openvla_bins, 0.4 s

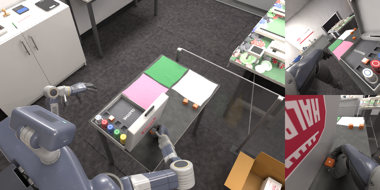R 72 235 1399, -54 20 82, 56 -64 53, 26, tips 15 24 124, 24 65 125, 7 64 125, -10 40 61, -21 39 55. L -336 7 1357, 31 41 86, -78 63 -2, 96, tips 15 12 123, 21 -106 124, 4 -106 125, -13 -107 122, -28 -104 102. Base. Camera 1284, -2 -60 -80

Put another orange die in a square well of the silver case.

138 125 108 128 128 128 29 128 128 128 128 128 128 128 128 128 128 129 126 128 129 126 128 128 128 128 128 128 255 128 128 128 128 128 128 128 128 128 128 128 128 128 128 128 128 128 128
